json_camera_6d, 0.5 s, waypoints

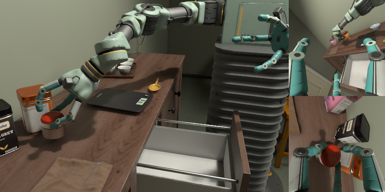R -257 48 669, -72 69 3, -59 -63 51, 55, tips 0 -40 147, 22 13 143, -34 24 146. L 317 -158 735, -97 15 -17, -21 -32 92, 142, tips 0 82 147, 71 -41 147, -71 -41 147. Camera 1211, 0 -92 -39
{"right": {"position": [-0.257, 0.048, 0.669], "rotation": [-0.374, -0.351, -0.859, -0.585, -0.629, 0.511], "gripper": 0.055, "thumb": [0.000, -0.040, 0.147], "index": [0.022, 0.013, 0.143], "middle": [-0.034, 0.024, 0.146]}, "left": {"position": [0.317, -0.158, 0.735], "rotation": [-0.081, -0.935, -0.345, -0.215, -0.321, 0.922], "gripper": 0.142, "thumb": [0.000, 0.082, 0.147], "index": [0.071, -0.041, 0.147], "middle": [-0.071, -0.041, 0.147]}}

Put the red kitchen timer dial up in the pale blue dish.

{"right": {"position": [-0.216, -0.023, 0.721], "rotation": [-0.190, -0.322, -0.928, -0.752, -0.559, 0.348], "gripper": 0.041, "thumb": [0.000, -0.029, 0.144], "index": [0.022, 0.013, 0.143], "middle": [-0.024, 0.009, 0.142]}, "left": {"position": [0.317, -0.158, 0.735], "rotation": [-0.080, -0.936, -0.344, -0.215, -0.320, 0.923], "gripper": 0.142, "thumb": [0.000, 0.082, 0.147], "index": [0.071, -0.041, 0.147], "middle": [-0.071, -0.041, 0.147]}}
